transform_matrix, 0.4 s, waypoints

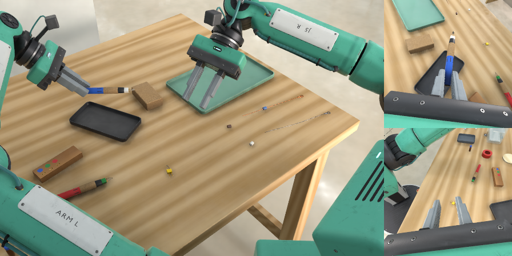R 461 262 180, -63 43 -64, 46 88 14, 30. L 564 530 122, 4 -71 -71, -100 -6 0, 13. Camera -198 248 706, 73 2 -68, 3 -100 0
right matrix: -0.621 0.460 -0.634 0.461 0.208 0.877 0.432 0.262 0.755 0.137 -0.641 0.180; gripper: 0.030
left matrix: 0.042 -0.998 0.044 0.564 -0.704 -0.060 -0.707 0.530 0.708 -0.001 -0.706 0.122; gripper: 0.013

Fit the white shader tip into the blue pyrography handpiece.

right matrix: -0.621 0.460 -0.635 0.462 0.208 0.878 0.432 0.262 0.756 0.136 -0.640 0.180
left matrix: -0.182 -0.966 -0.185 0.586 -0.673 0.259 -0.692 0.547 0.717 -0.001 -0.698 0.060; gripper: 0.000
